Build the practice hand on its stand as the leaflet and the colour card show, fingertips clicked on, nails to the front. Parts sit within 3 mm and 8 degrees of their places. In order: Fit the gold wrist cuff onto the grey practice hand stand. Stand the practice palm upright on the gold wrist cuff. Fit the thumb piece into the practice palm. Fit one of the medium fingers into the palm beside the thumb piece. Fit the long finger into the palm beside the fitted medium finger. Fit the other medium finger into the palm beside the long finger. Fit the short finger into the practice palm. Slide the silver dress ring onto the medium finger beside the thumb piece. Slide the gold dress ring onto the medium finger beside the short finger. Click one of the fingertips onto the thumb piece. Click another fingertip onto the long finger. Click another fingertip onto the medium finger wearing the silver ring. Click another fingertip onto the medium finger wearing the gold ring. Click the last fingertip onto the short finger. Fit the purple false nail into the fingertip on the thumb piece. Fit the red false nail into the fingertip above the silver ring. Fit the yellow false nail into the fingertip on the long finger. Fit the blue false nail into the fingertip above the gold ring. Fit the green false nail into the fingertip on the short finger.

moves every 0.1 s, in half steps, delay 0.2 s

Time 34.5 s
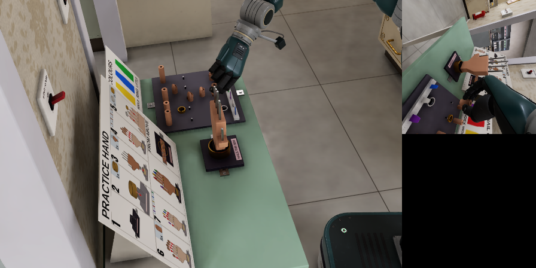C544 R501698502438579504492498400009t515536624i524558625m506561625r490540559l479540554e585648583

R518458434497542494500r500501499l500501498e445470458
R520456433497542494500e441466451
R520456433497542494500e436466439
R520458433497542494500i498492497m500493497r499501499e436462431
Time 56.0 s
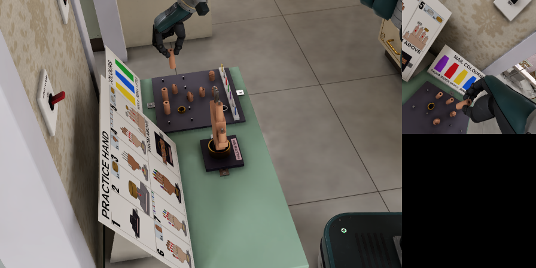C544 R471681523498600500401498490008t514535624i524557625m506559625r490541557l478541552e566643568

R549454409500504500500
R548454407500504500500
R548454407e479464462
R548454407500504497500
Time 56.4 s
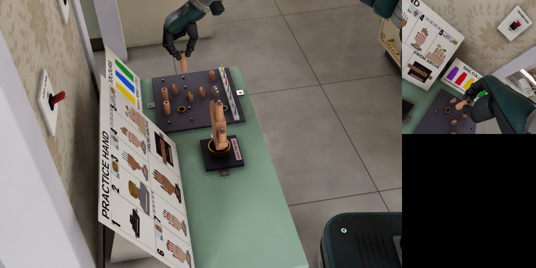C544 R481670502498600499400498493008t514535624i524557625m507559625r490542556l478542551e564637563

R549456409501504499500
R549456406500504500500
R548454407500504500500
R549454409500504500500e483458440
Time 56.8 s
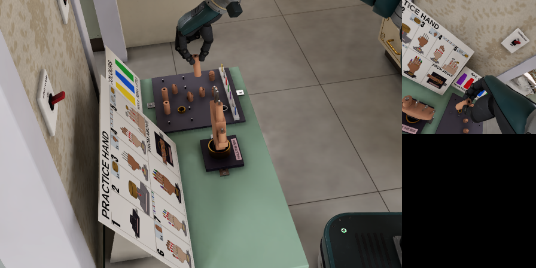C544 R491661483499600500400499496008t514535624i524557625m507559625r490542556l478542551e559630555

R546460414500504500500e486460440
R537486434e488478454
R523510457499502499500
R512518481
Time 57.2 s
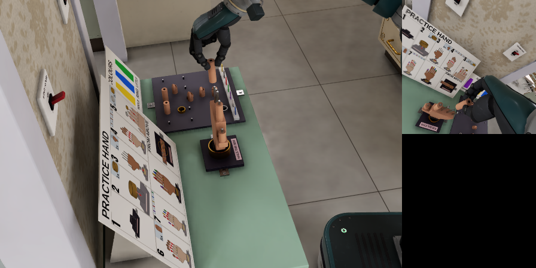C544 R500653465499600499400499499008t514535624i524557625m507559625r490542556l478542551e556622543

Rt503513496m499492496r500501500
hold
hold
R502500496500500503500
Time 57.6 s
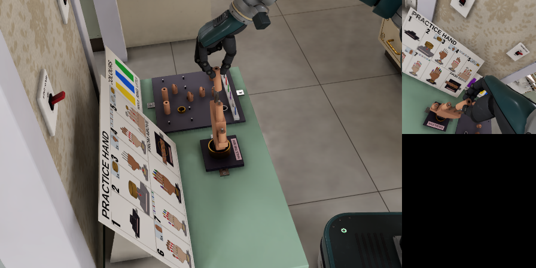C544 R502655462500600499400500499008t514535624i524557625m506559625r490542556l478542551e554621540

R503502494501500507500
R504506496501500510500
R504506499501500507500
R501508499
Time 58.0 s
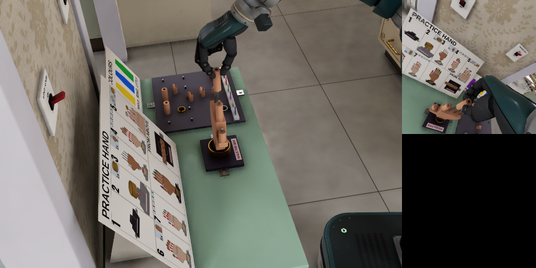C544 R502655461498600499400498499008t514535624i524557625m506558625r490543556l478542551e554621540

R501508499
hold
R501498499
hold
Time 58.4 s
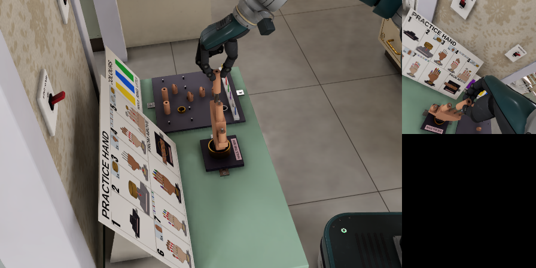C544 R502657461494600499400494499008t514535624i524557625m506558625r490543556l478542551e554622540

hold
Ri498492497m500494498
hold
hold
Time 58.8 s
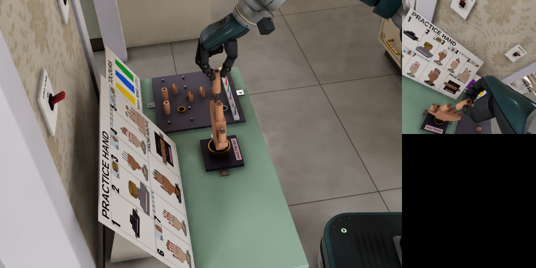C544 R502657462495600499400495499008t514535624i524557625m506558624r490543556l478542551e554622540

R503494497
R503490497
hold
hold
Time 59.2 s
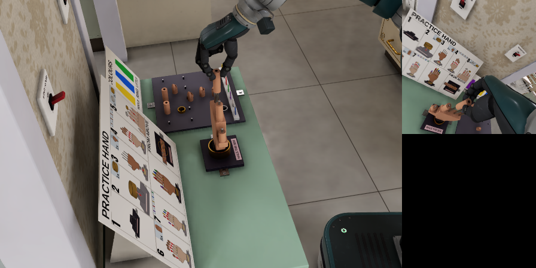C544 R502656462495600499400495499008t514535624i524557625m506558625r490543556l478542551e554622540

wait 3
R503500497
hold
hold
R503500497
R503502497499500499500
R503504497
R501506499
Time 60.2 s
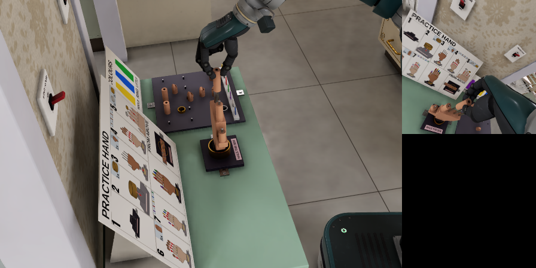C544 R502656461495600499400495499008t514535624i524557625m506558625r490543556l478542551e555622540

R501506499
R501506499
R503506497
hold
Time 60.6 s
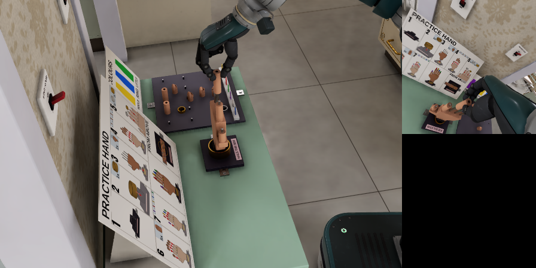C544 R502657461495600499400495499008t514535624i524557625m506558625r490543556l478542551e554622540

hold
hold
R501520499
R501542499
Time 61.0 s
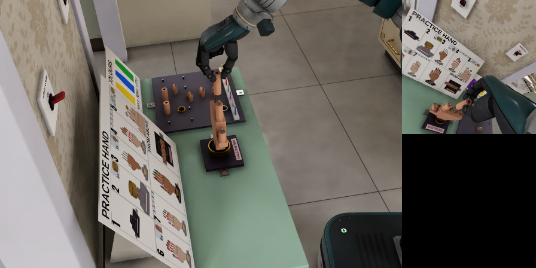C544 R502658461495600499400495499008t514535624i524557625m506558625r490543556l478542551e554623541

R501556499
R501556499
R501552499
R503544497e496518504
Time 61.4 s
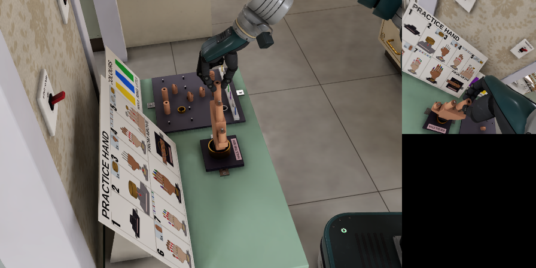C544 R502666462495600499400495499008t514535624i524557625m506558625r490543556l478542551e553626541

R503526497
hold
hold
Rt502509498i498493498m500495498
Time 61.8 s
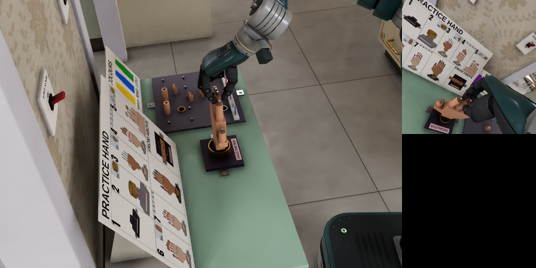C544 R502674461495600499400495500008t514535624i524557625m506558625r490543556l478542551e552630542

Rt501503499i499498499m500498499
Rt500499500i500501500m500501500
Ri500502500m500502500
Rt500499500i500502500m500502500
Rt500498500i500502500m500502500
Rt500494500i500507500m500506500r500499501l500499501
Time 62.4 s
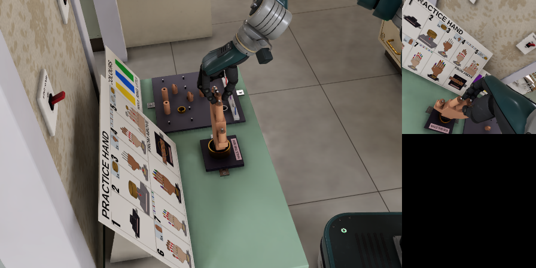C544 R502674461495600499400495500011t514533624i524559626m506560625r490543556l478542551e552630542

Rt501495500r500498504l500500503
Rt501497500m500503500r500499503l500499503
Ri500501500r500499507l501498506
R501494499r500499505
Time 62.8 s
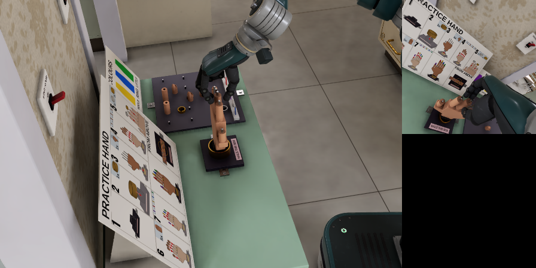C544 R502674461495600499400495500022t514528624i524565626m506566625r490541559l478541553e552630542

R501470499r500499505l500500503
R497448506r500500502l500500502
R479456533r500500502
R458484563500502497500
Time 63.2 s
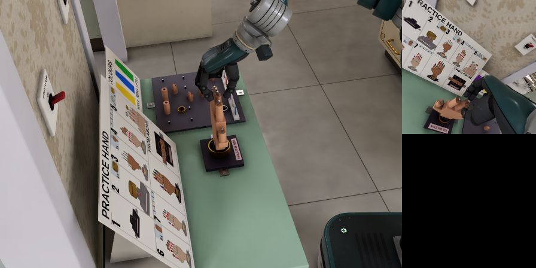C544 R502672462495600499400495500023t515528624i524566626m506566625r490540564l478539558e552629542

R446512583e519518548
R441524587
R443532585
R444538581501502499500
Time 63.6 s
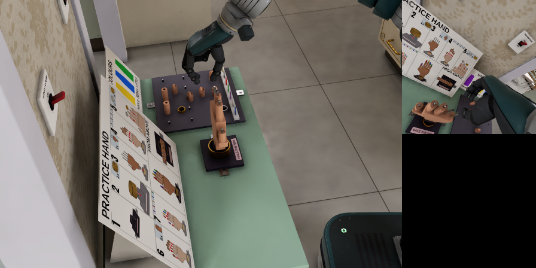C544 R495667473497600499400497500023t515528624i524566626m506566625r490540566l478539559e556630548

R447548578
R449554577
R452562574500502500500e512532525
R453568570
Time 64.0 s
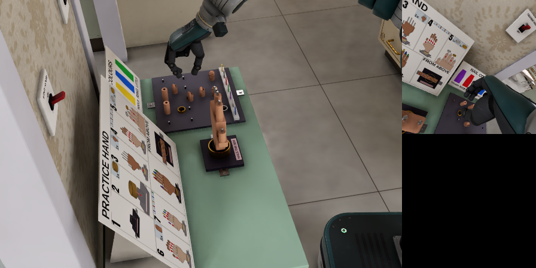C544 R481677492498600499400498501023t515528624i524566626m506566625r490540566l478539559e558636556

R455570569500502500500
R456572568
R456570568500502500500
R459570562
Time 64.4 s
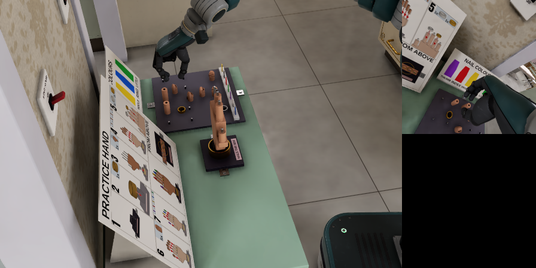C544 R472689505498600499400498502023t515528624i524566626m506566625r490540566l478539559e560643560

R471562543
R486552521
R496530504501500501500e496512496
Re496500496
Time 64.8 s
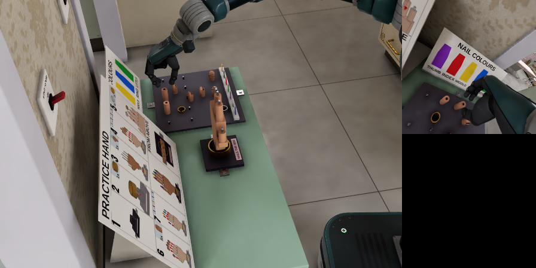C544 R464704518499600499400499503023t515528624i524566626m506566625r490540566l478539559e560651561

hold
hold
R504510499
R506520500501502499500
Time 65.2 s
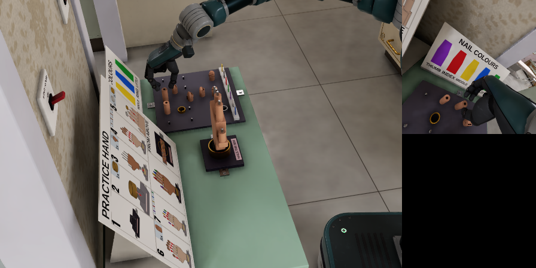C544 R463708519499600499400499503023t515528624i524566626m506566625r490540566l478539559e560652561

R504526502
R501520499
R501512499
hold
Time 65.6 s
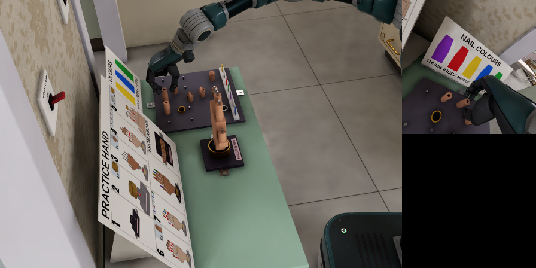C544 R463712520499600500400499504023t515528624i524566626m506566625r490540566l478539559e560654561

hold
R503498497
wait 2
Rt500505500i500494500m501495500
hold
Ri500494500m500495500
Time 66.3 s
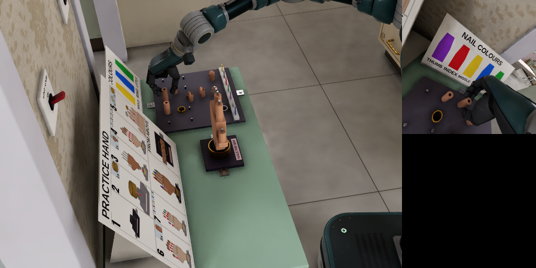C544 R463713520499600500400499504023t515528624i524566626m506566625r490540566l478539559e560655560

Rt500504500i500494500m500495500
Rt500504500i500494500m500495500
Rt500499500i500498500m500497500
Rt501506498i499497498m500498498r500500499
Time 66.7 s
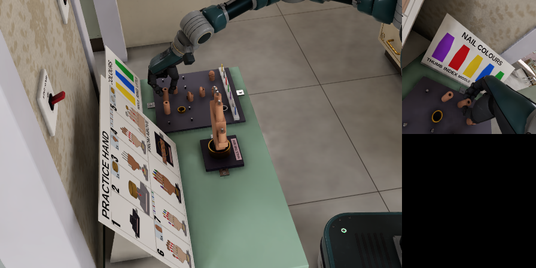C544 R463713520499600500400499504012t515532624i524559626m506560625r490540566l478539559e560655560

Rt502512496i498495497m499497497r500500497l501500498
Rt502516495i498494497m499495497
Rr500500497l501501497
R504484496t502513496i499493498r500500497
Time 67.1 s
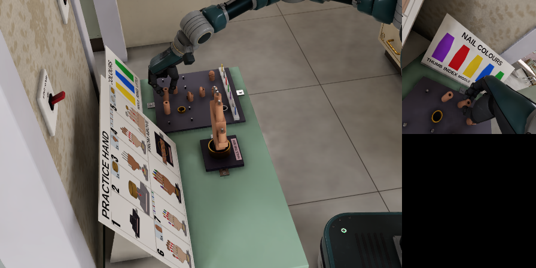C544 R463713520499600500400499504009t515533624i524557625m506558625r490540565l478539559e560655560

R507456490t502512496i499492498l501500498
R517430477m500494498r500500497l500500498
R532420457500498500500i498492497l500500498e501464501
R544420441e504460502
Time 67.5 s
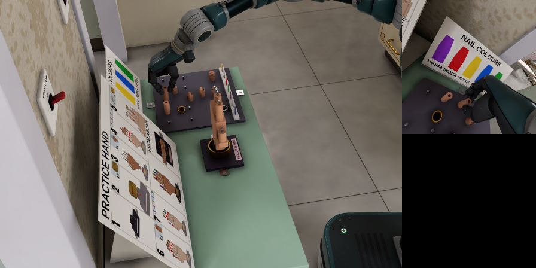C544 R464709519499600500400499504007t515535624i524558626m506558625r490540562l479540556e560653561

R547420435r500501497l500501498e502458496
R548422434500498500500
R548422434
R548420434r500501499l500501498
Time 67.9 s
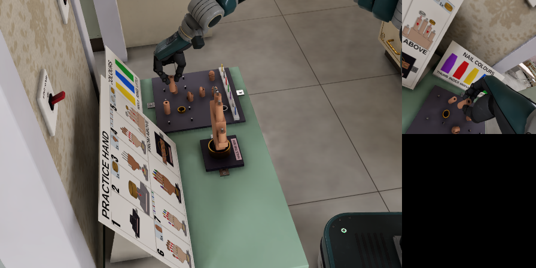C544 R471693509499600500400499503007t514535624i524557625m506558625r490540559l479540553e561645561

R548420434
R549422436
R548422437500498500500r500501499e493454474
R550426433e493452471
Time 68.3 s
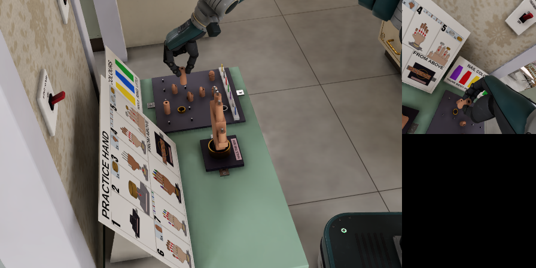C544 R481677496499600499400499502007t514535624i524557625m506558625r490541557l478542551e560638558

R553432427500496500500
R556446422
R559458419
R552482430
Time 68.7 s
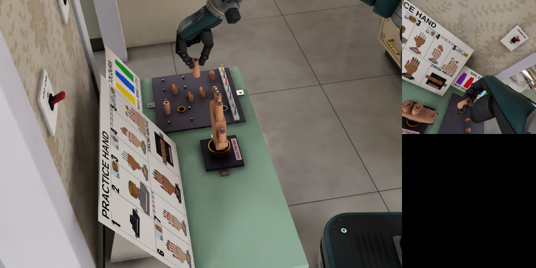C544 R490664484498600499400498501007t514535624i524557625m506558625r490542556l478542551e558628553

R536510451501498499500
R519524474
hold
hold
